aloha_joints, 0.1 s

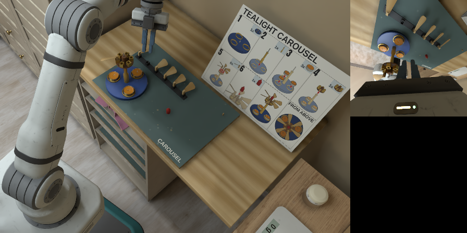R joints -8 37 74 -7 95 -16, 589 45 161, -43 -19 -88, 43 -90 -1, 11. Torso joints 432. Camera 3 -403 938, 46 25 -85, 56 -83 7
[-0.138, 0.647, 1.296, -0.131, 1.665, -0.287, 0.10, 0.432]

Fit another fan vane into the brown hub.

[-0.066, 0.738, 1.219, 0.003, 1.680, -0.007, 0.10, 0.432]
